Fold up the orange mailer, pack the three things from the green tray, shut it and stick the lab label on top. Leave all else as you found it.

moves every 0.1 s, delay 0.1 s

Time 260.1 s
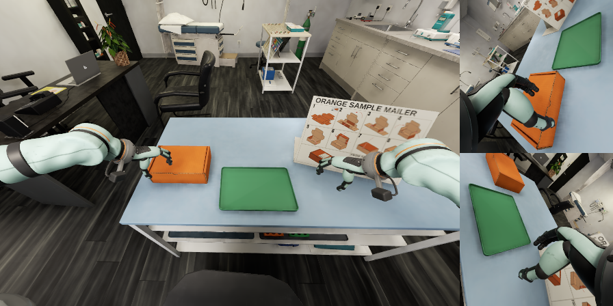C548 R576600315500600500450500586055t513506605i518573605m503573605e637563237 L441601326501600500436500423060t513497604i518425606m503424605e374545261 E504540

B500432496
B500430496
B499429496
B499428496
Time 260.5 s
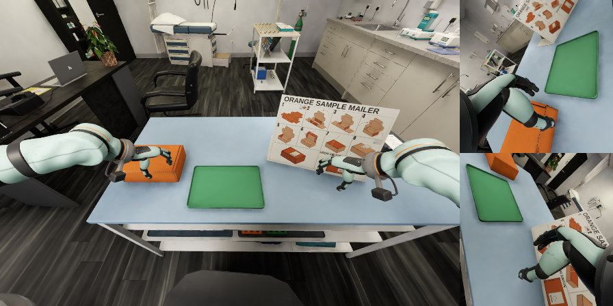C548 R576600315500600500450500586055t513506605i518573605m503573605e637563237 L441601326500600500436500423060t513497604i518425606m503424605e374545261 E504540

B500427496
B500426495
B499426495
B499426496
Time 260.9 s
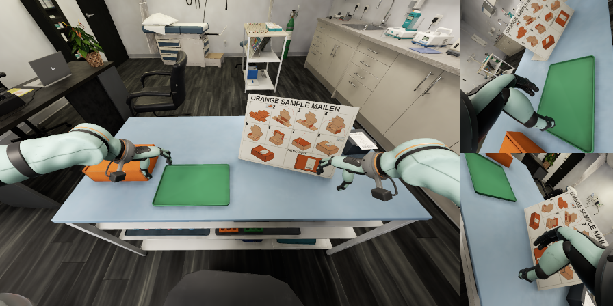C548 R575601315500600500450500586055t513506605i518573605m503573605e637563237 L441600326500600500436500423060t513497604i518425606m503424605e374545261 E504540

B499427496
B499427496
B500427496
B500429496
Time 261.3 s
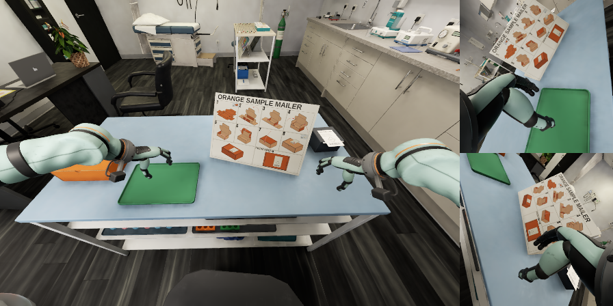C548 R575600315500600500450500586055t513506605i518573605m503573605e637563237 L441600326500600500436500423060t513497604i518425606m503424605e374545262 E504540

B499430496
B499432496
B500433496
B500435496
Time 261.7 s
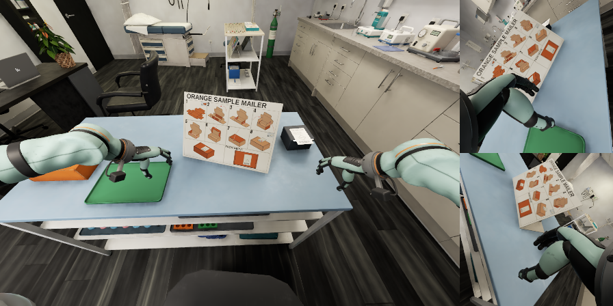C548 R575601315500600500450500586055t513506605i518573605m503573605e636563237 L441600326500600500436500423060t513497604i518425606m503424605e373545262 E504540

B499438497
B499440497
B500442497
B500445497
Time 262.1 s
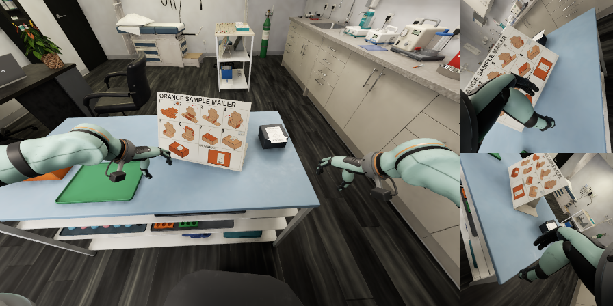C548 R575601315500600500450500586055t513506605i518573605m503573605e636563237 L441600326500600500436500423060t513497604i518425606m503424605e373545262 E504540

B500449497
B500452497
B499455497
B499458498
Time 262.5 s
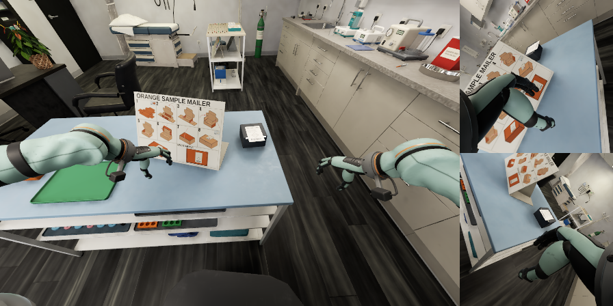C548 R575601315500600500450500586055t513506605i518573605m503573605e635563237 L441600326500600500436500423060t513497604i518425606m503424605e372545261 E504540

B500462498
B500466498
B500470498
B500474498
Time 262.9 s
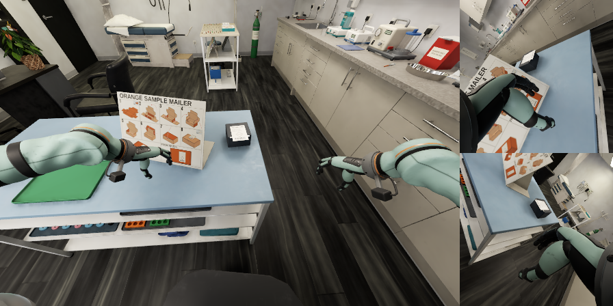C548 R575601315500600500450500586055t513506605i518573605m503573605e634563237 L441600326500600500436500423060t513497604i518425606m503424605e371546262 E504540

B500478499
B500483499
B500487499
B500491500
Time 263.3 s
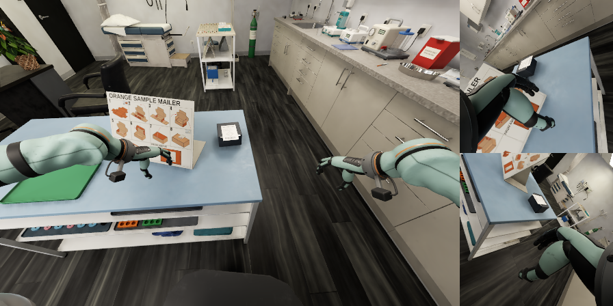C548 R575601315500600500450500586055t513506605i518573605m503573605e633563238 L441600326500600500436500423060t513497604i518425606m503424605e370545262 E504540

B500495500
hold
hold
hold
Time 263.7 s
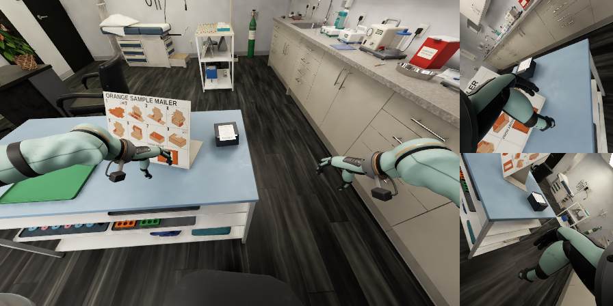C548 R575601315500600500450500586055t513506605i518573605m503573605e632563238 L441600326500600500436500423060t513497604i518425606m503424605e370545262 E504540

hold
hold
L507499503503497499500t500496500i500502500m500503500
L515499509506494498500t500490500i500507500m500508500
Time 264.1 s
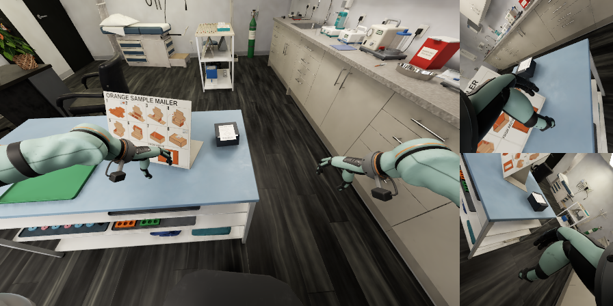C548 R575601315500600500450500586055t513506605i518573605m503573605e633563238 L441600327501600500436501423060t513497604i518425606m503424605e370547263 E504540

L524500516511491497500t500487500i500511500m500512500
L532501522515488497500t500488500i500511500m500512500
L537501525516486496500t500490500i500511500m500511500
L539500526517485495500t500498500i500502500m500501500
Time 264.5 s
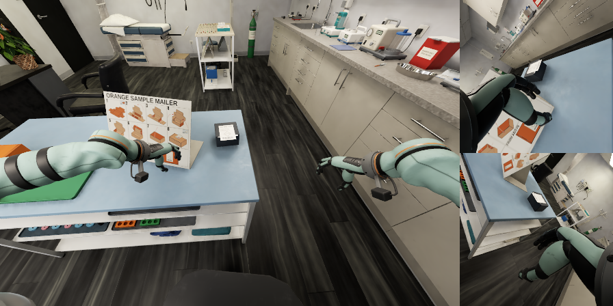C548 R575601315500600500450500586055t513506605i518573605m503573605e633563238 L453601335503598518449517416035t513484604i518436606m503437605e376562273 E504540

L539500526518484495500t500492499i500506499m500502499
L539500525519484495500t500499500i500503500m500503500
L540500525519485495500t500498500i500504500m500502500
L540501525518485495500t500492498i500508498m500505499
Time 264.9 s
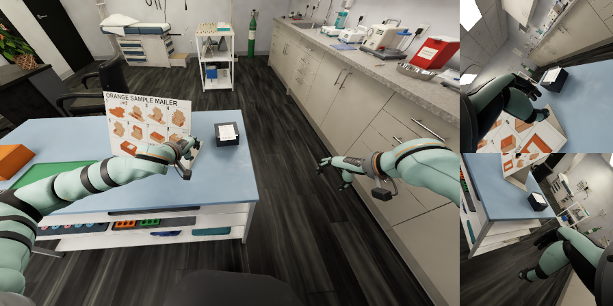C548 R575601315500600500450500586055t513506605i518573605m503573605e633563237 L471602348504590543471542414025t513479604i518442605m503441605e395585285 E504540

L539502526518484495500t500499500i500502500m500501500
L539502525518484495500t500493499i500505499m500503500e559528513
L538502525518485496500t500504501i500496501m500499501
L536504524517486496500
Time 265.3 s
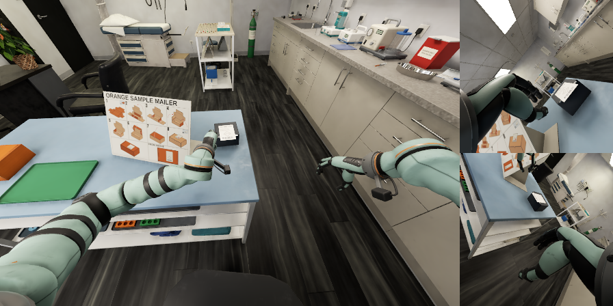C548 R575601315500600500450500586055t513506605i518573605m503573605e633563237 L488602361497576565495565424017t513475603i518446605m503443605e421598291 E504540

L528510520516490497500
L518516516514494499500
L507522512512497500500e519501501
L500528509510499500500e511501499
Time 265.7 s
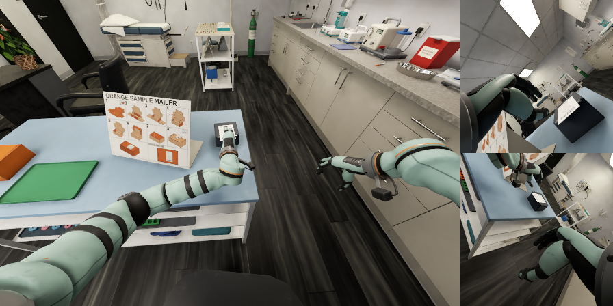C548 R575601315500600500450500587055t513506605i518573605m503573605e632563237 L498608370490560579507580440024t513479604i518442605m503442605e436600291 E504540

L497530508509500501500e510503498
L498528508508500501500
L498521506506500501500
L499513503504501501500
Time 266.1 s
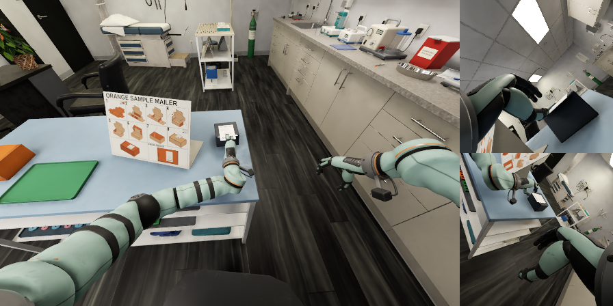C548 R575601315500600500450500586055t513506605i518573605m503573605e632563237 L498620374488549586507587451024t513479604i518442605m503442605e441602290 E504540

L498505501
L498500499
hold
hold
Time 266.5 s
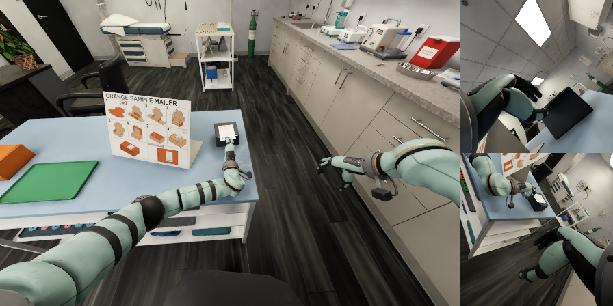C548 R575601315500600500450500586055t513506605i518573605m503573605e632563237 L498623375489547588505588453024t513479604i518442605m503442605e441602290 E504540

L499500505
L498502512
L497501514
L497500514
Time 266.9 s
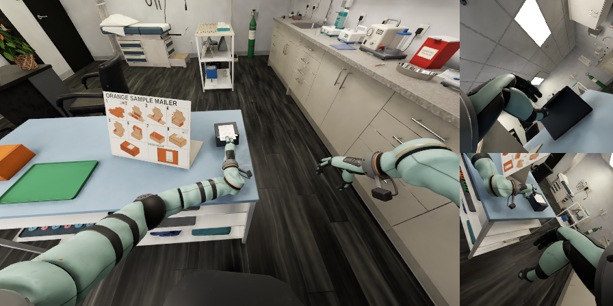C548 R575601315500600500450500586055t513506605i518573605m503573605e632563237 L498624379488547588505588454024t513479604i518442605m503442605e444600291 E504540

L497499514
L497498513
L497498511
L498498509
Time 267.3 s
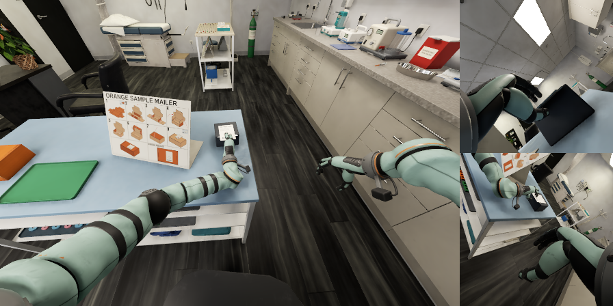C548 R575601315500600500450500586055t513506605i518573605m503573605e632563237 L497624385488547588505588453024t513479604i518442605m503442605e448598293 E504540

L499498505
hold
hold
Lt500498500i500503500m500503500
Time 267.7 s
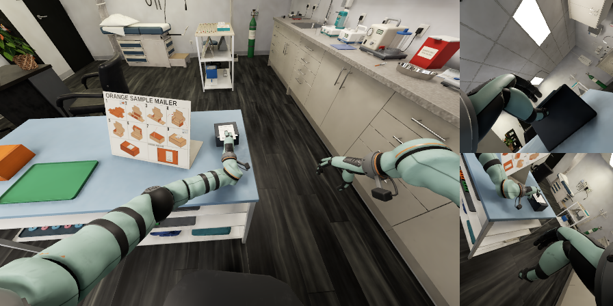C548 R575601315500600500450500586055t513506605i518573605m503573605e632563237 L497624387489547588505588453024t513479604i518442605m503442605e449597294 E504540

Lt500495500i500505500m500505500
Lm500505500
Lt500496500i500505500m500506500
Lt500497500i500505500m500506500
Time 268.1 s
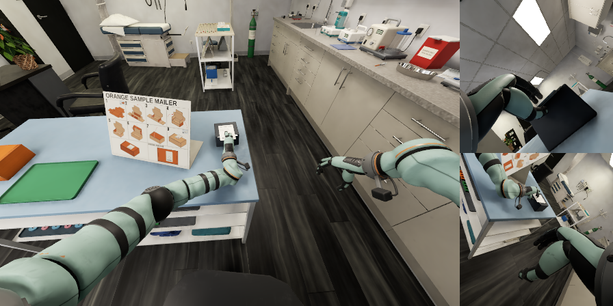C548 R575601315500600500450500586055t513506605i518573605m503573605e632563237 L497624387488547588505588453014t513474604i518447605m503447606e449597294 E504540

Lt500497500i500505500m500506500
Lt500497500i500505500m500506500
Lt499496500i500505500m500506500
Li500506500m500505499
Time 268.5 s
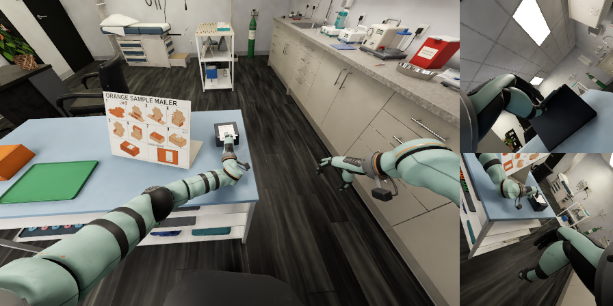C548 R575601315500600500450500586055t513506605i518573605m503573605e632563237 L497624387489547588505588453005t513471604i518453606m503454606e449597294 E504540

Lt500496500i500505500m500501499
Lt500496500i500501499m500500499
L498496499t500496500i500501499
L498491499t500495500
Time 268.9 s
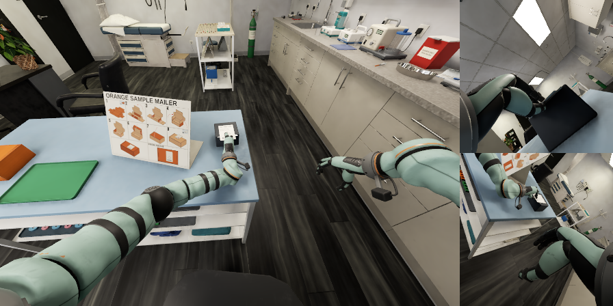C548 R575601315500600500450500586055t513506605i518573605m503573605e632563237 L497623387489547588505588453001t513469605i518456606m503454605e448597294 E504540

L499487500t500496498i499506498m500502499
L499484499t501491497i499509497m500503499
L499481498501500500500t501487495i499511496m501505498e493494505
L499478496502500500500t501485494e492494505
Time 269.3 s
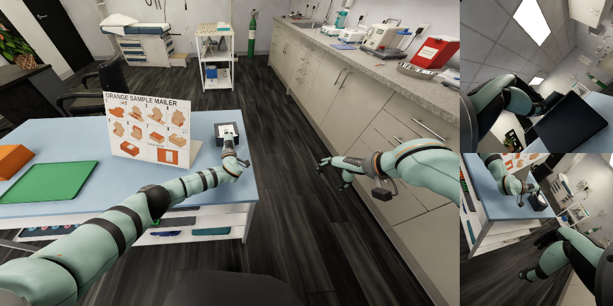C548 R575601315500600500450500586055t513506605i518573605m503573605e632563237 L497617387488547588505588453000t512467604i518460605m503456605e445595295 E504540

L499476495m500505498e492495504
L500475495501500500500
L499473495t502486495
L499472494502500500500
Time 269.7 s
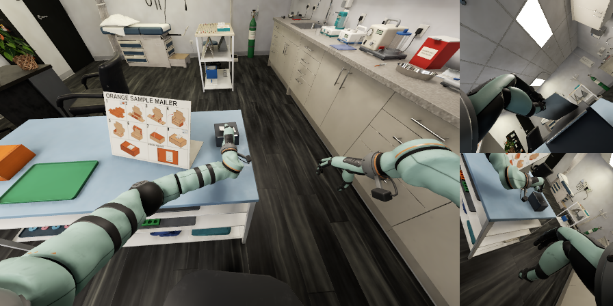C548 R575601315500600500450500586055t513506605i518573605m503573605e632563237 L497607385488546588505589455000t512467604i519460605m503457605e440594297 E504540

L499473495
L500478495
L499487497
L499495498501500500500
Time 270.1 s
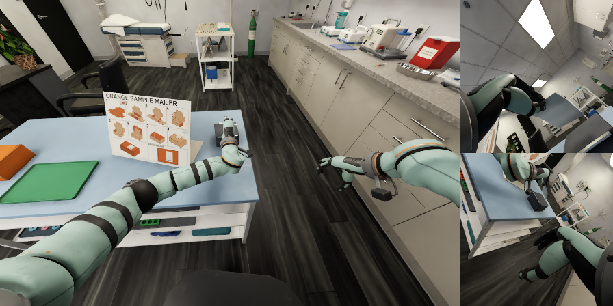C548 R575601315500600500450500586055t513506605i518573605m503573605e632563237 L497598384488544589505590456000t512467604i519460605m503457605e438593297 E504540

L499498499
hold
hold
hold
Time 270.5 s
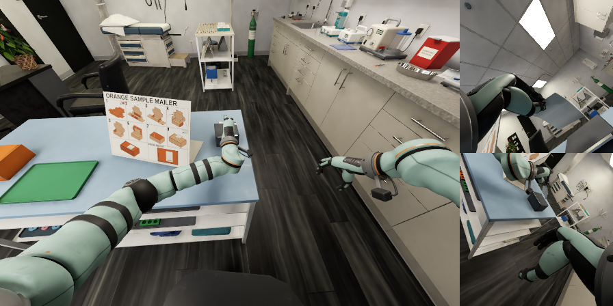C548 R575601315500600500450500586055t513506605i518573605m503573605e632563237 L497598384488544589505590457000t512467604i519460605m503457605e438593297 E504540

R491499504501499500500t500504500i500495500m500495500 L498496489500502500500e492500500
R481499509501498501500 L497493477501505500500e481503497
R471499515502498501500m500495500 L496490467501507500500e473506493
R464500520503497501500t500504500i500495500m500495500 L495488458501509499500e469506490
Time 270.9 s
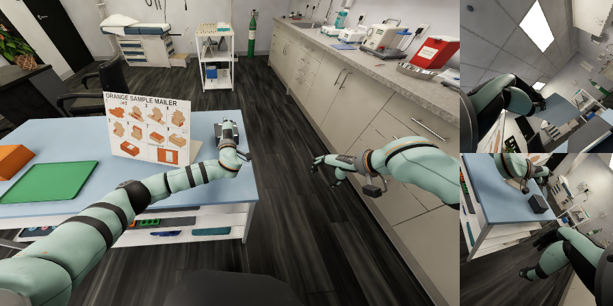C548 R568601319499600502448498585047t513509605i518569605m503569605e629568245 L496596375494543590502590457000t512467604i519460605m503457605e430594296 E504540

R461500521503497502500t500504500i500495500m500495500 L495488454501510500500e468505489
R461499521503497502500t500504500i500495500m500495500 L495487453501511500500i498507497m501505497e470503488
R461500522503496502500t500504500i500495500m500495500 L495487453502511500500e472501488
R461500522503496502500t500504500i500495500m500495500 L495487453502510500500e474500489
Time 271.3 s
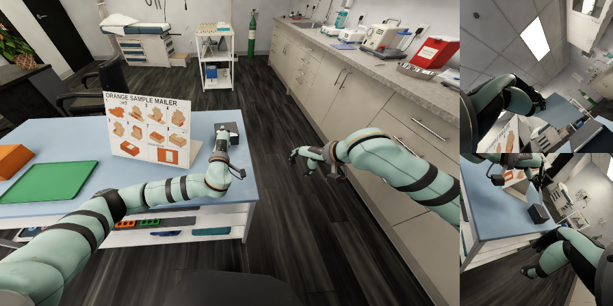C548 R551602329496600505443494582037t513513605i518563605m503563605e620577261 L495591355509542590495591458000t512467604i518460605m503457605e416596290 E504540

R461500521503497502500t500504500i500495500m500495500 L496488454501510500500e476499489
R462500522503497502500t500505500i500494500m500495500 L496488456501510500500e478498490
R462500522503497502500t500505500i500494500m500495500 L496489463501508499500e483497492
R463501520503497502500t500505500i500494500m500495500 L498492473501506499500
